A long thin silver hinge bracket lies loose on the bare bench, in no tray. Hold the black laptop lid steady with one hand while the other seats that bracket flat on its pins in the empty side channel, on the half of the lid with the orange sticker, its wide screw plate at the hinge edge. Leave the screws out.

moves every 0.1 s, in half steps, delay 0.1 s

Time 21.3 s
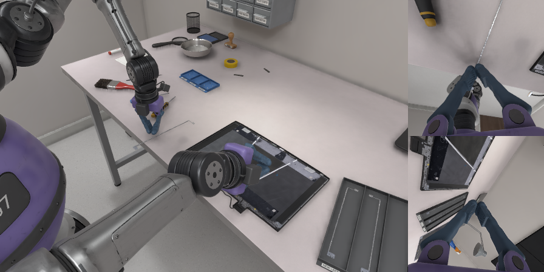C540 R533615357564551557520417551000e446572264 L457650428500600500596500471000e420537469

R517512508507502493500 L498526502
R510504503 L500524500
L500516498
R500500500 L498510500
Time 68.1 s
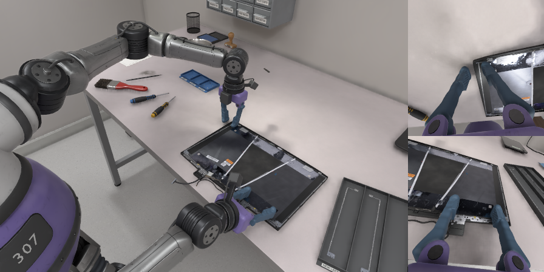C540 R534652360568545558565500424066e437624275 L521653444496600496573500431024e446587463

L500500500
hold
hold
hold
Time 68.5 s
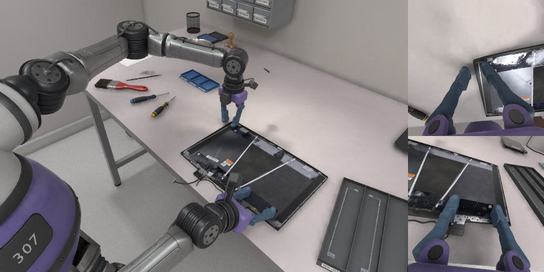C540 R534652360568545558565500424066e437624275 L521653444496600496573500431024e445587463

L498502498
L497504496
L497506496
L498506498
hold
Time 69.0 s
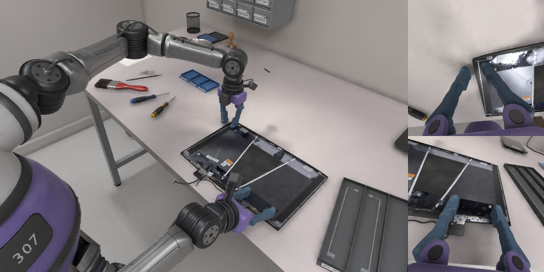C540 R534652360568545558565500424066e437624275 L520654443496600496573500431024e445587463

L502502502
hold
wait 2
L504500502
hold
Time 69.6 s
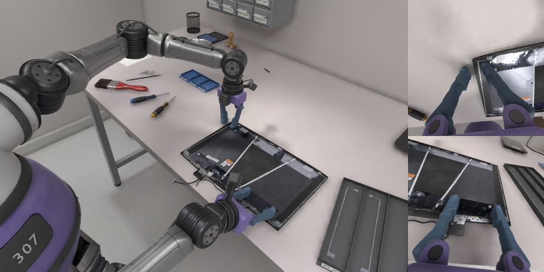C540 R534652360568545558565500424066e437624275 L520654443496600496573500431024e445587463

hold
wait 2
L502500502
L504500502
hold
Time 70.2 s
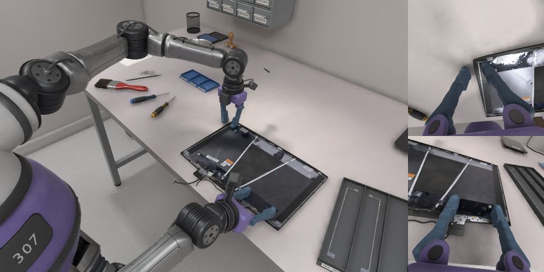C540 R534652360568545558565500424066e437624275 L521654444496600496573500431024e445587463

L502500500
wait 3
L498500502
L496500503
L498502504
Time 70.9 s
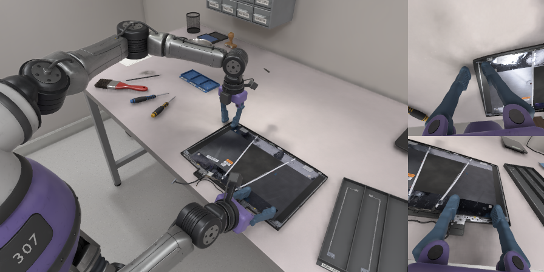C540 R534652360568545558565500424066e437624275 L521653444496600496573500431024e445587463

hold
hold
L502504500
hold
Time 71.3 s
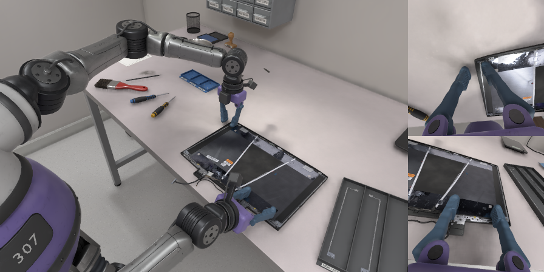C540 R534652360568545558565500424066e437624275 L520654444496600496573500431024e445587463

L500502500
hold
hold
hold
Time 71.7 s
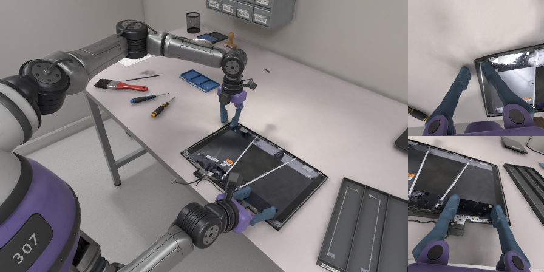C540 R534652360568545558565500424066e437624275 L520654444496600496573500431024e445587463

hold
L502502500
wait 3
L502500502
hold
hold
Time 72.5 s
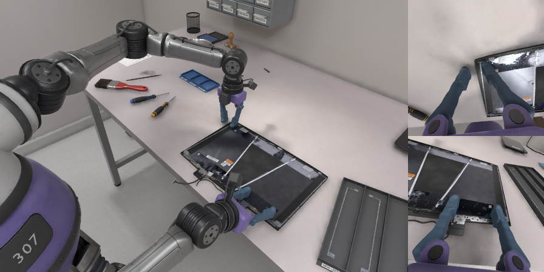C540 R534652360568545558565500424066e437624275 L520654444496600496573500431024e445587463

hold
L500500500
L498498498
L496498500
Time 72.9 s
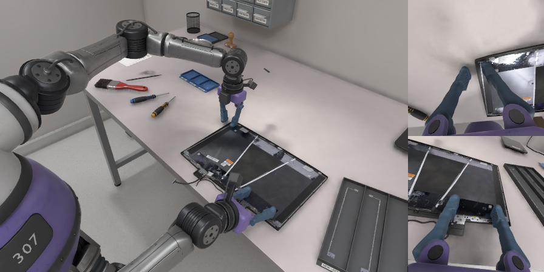C540 R534652360568545558565500424066e437624275 L520654444496600496573500431024e445587463

L496500503
hold
hold
hold
L500504500
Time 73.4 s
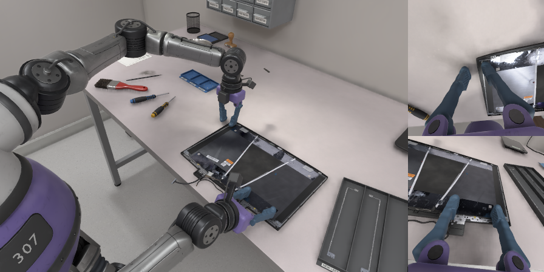C540 R534652360568545558565500424066e437624275 L519653445496600496573500431024e444586464

hold
hold
hold
L500500498
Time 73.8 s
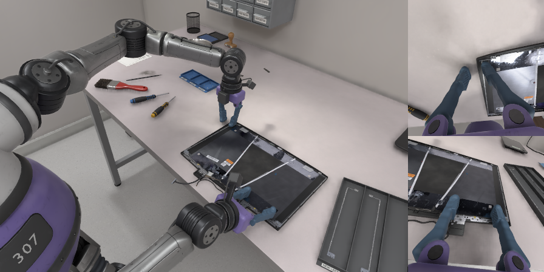C540 R534652360568545558565500424066e437624275 L519654445496600496573500431024e444586464

L498500498
L498500498
hold
hold
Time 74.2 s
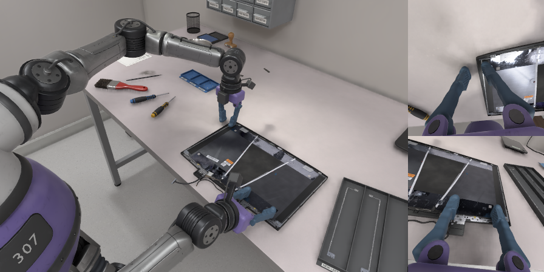C540 R534652360568545558565500424066e437624275 L519653444496600496573500431024e444586464

hold
L500500502
L498498502
L496498503
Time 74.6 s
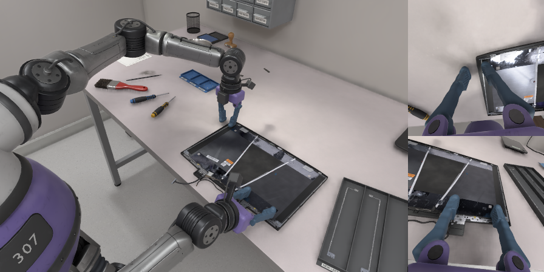C540 R534652360568545558565500424066e437624275 L519653444496600496573500431024e444586464

L493500505
L494502503
L496504500
L498504498
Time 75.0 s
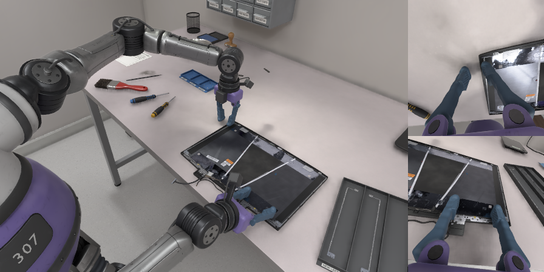C540 R534652360568545558565500424066e437624275 L517653445496600496573500431024e442585465

hold
hold
hold
L498502498
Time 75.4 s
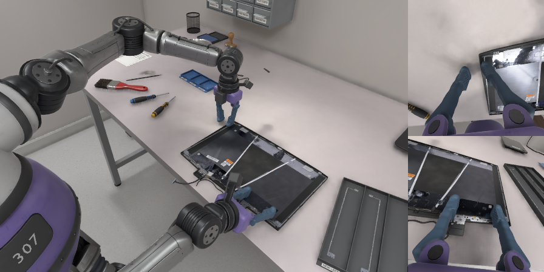C540 R534652360568545558565500424066e437624275 L517653445496600496573500431024e442585465

L497502496
hold
hold
hold
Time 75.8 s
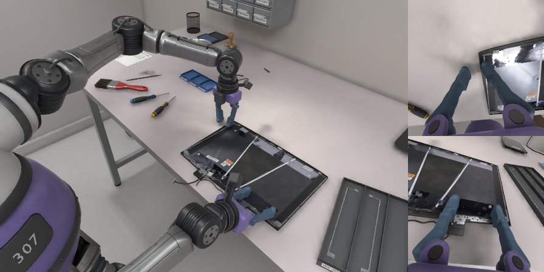C540 R534652360568545558565500424066e437624275 L516653444496600496573500431024e442585465

L500502500
L498502498
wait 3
L502502502
hold
